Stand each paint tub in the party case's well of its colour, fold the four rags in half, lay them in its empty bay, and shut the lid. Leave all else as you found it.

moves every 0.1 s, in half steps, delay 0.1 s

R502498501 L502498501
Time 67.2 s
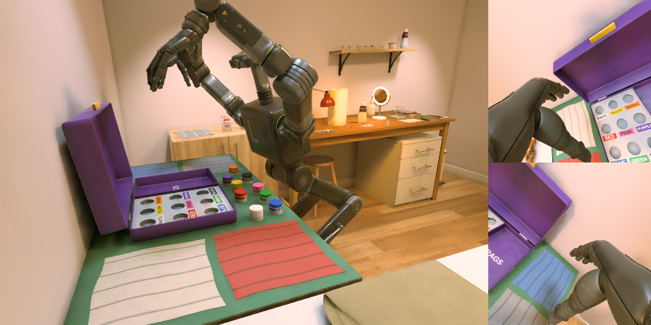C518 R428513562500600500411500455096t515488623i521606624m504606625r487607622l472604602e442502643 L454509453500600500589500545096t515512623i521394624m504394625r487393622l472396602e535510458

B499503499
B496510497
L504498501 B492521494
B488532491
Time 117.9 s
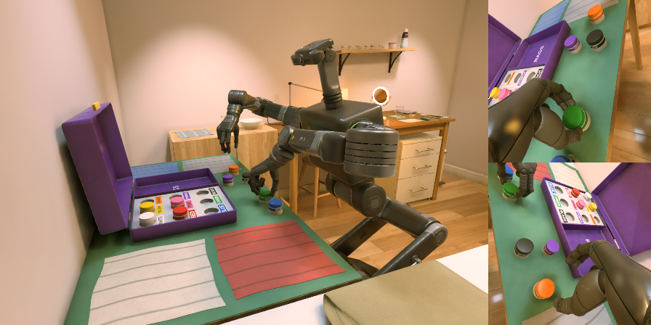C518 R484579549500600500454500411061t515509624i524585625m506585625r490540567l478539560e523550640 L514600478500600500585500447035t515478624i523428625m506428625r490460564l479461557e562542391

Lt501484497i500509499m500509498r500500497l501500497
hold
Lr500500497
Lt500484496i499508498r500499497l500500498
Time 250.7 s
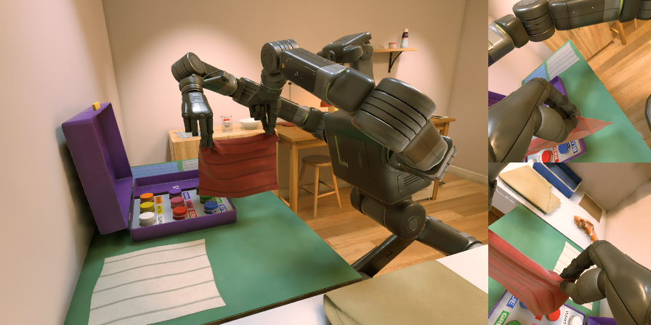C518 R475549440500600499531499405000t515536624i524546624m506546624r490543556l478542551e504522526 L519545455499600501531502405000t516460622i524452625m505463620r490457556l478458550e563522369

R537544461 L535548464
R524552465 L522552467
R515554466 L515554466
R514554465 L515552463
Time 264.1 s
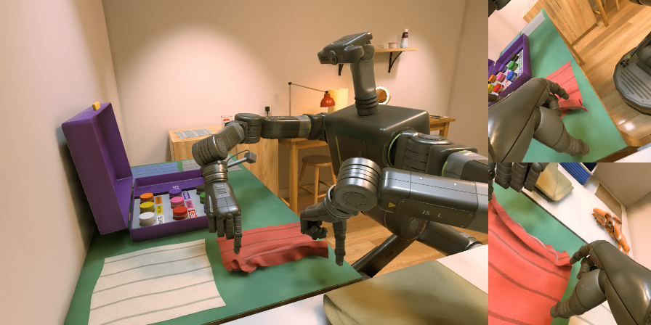C518 R488597404500600499531499405051t515500625i515588625m506543575r490540566l478540560e501549501 L542596395500600501531501405054t515500625i515407625m506456574r490459566l478461560e617556342

Rt500511500i500490500 L489474532t500489500i500512500e476488498
Rt500510500i500496500 L487486538t500490500i500510500
R502500501t500505500i500499500 L485494540t500491500i500505500
Rt501507500i501490499m500500499r500500499l501500499 L484498541t500501500i500501500
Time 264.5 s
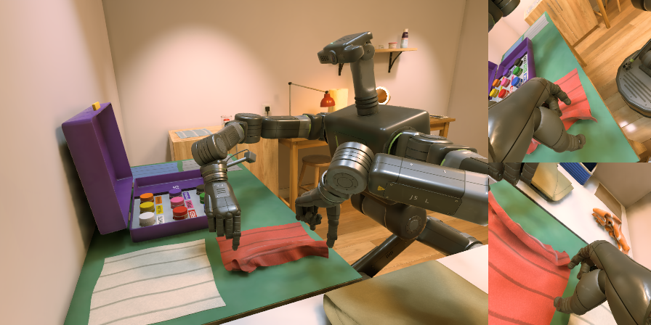C518 R488597404500600499531499405033t515512625i515578626m506543575r490540566l478540560e502549500 L540592401500600501531501405034t515488625i515421626m506456574r490459566l478461560e611554342

Rt500499500i500498500m500501500r500500501l500499500 L484498541t500492499i500510499m500500499r500500499l501500499
R500498503t500503500r500500501 L485500540t500500499i500502500m500501500r500501500l501500500
R500500503r500500501 L485500540t500496500m500500501
Rt500503500 L485500540m500500501r500500501
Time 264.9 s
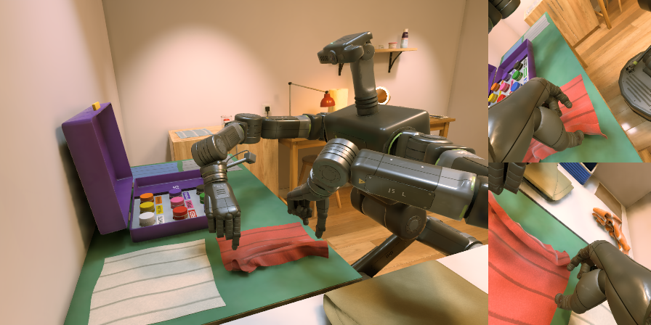C518 R488597404500600499531499405030t515515625i515575626m506544574r490540566l478539560e502549500 L536592409500600501531501405026t515483624i515427625m506457574r490460565l479461559e603553343

R502500501m500499500 L487504538
R502504501500502500500 L490510531e477496502
R502512501 L495518519
R503514503 L498522509
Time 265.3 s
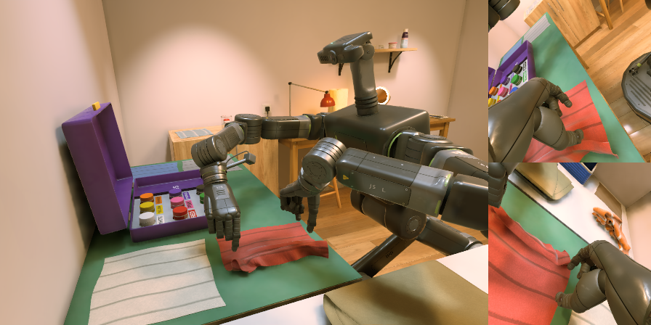C518 R488598404500600499530499405028t515517625i515576626m506543575r490540567l478539560e502550500 L533594415500600501531501405027t515482625i515424626m506456575r490460566l479461560e598553344

R503514503 L501526506502500501500
R500512503 L502526504
R500512503 L502526501
R500512503 L502524501
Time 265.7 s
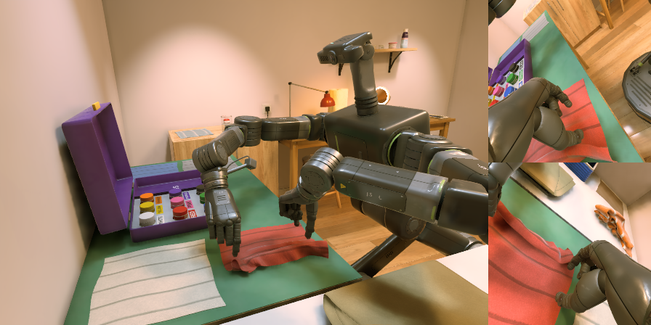C518 R488602404500600499530499405028t515517625i515576626m506543574r490540567l478539560e501552500 L533600416500600501531501405027t515482625i515424626m506456575r490460566l479461560e598555343

R502510501 L502520501
R502506501 L500510503
hold
R502498504 L502498501
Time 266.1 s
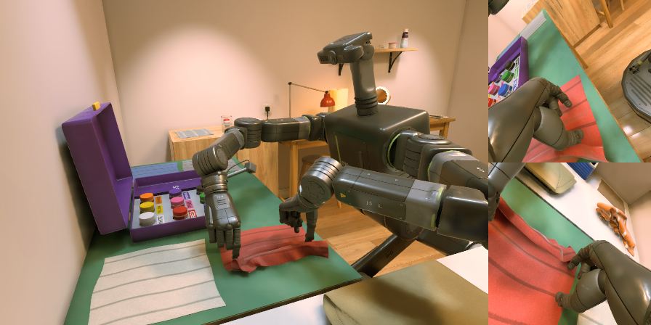C518 R488604404500600499530499405028t515517625i515576626m506543574r490540567l478539560e501553500 L533604416500600501531501405027t515482625i515424626m506456575r490460566l479461560e598556343

hold
hold
hold
R502500501 L500502503
R502504501 L500506503
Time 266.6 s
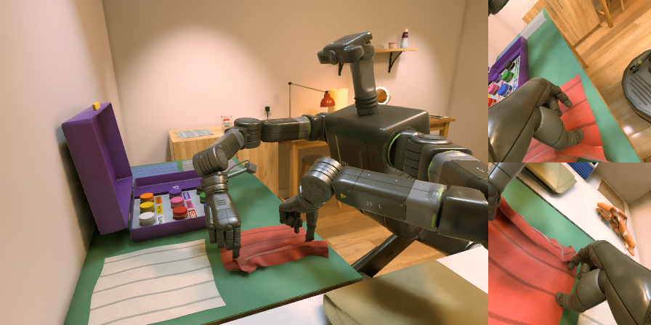C518 R488604404500600499530499405028t515517625i515576626m506543574r490540567l478539560e501553500 L533604416500600501531501405027t515482625i515424626m506456575r490460566l479461560e598556343

R502508501 L500508503
R500508503 L502508501
R502506504 L502508501
R502506504 L502508501
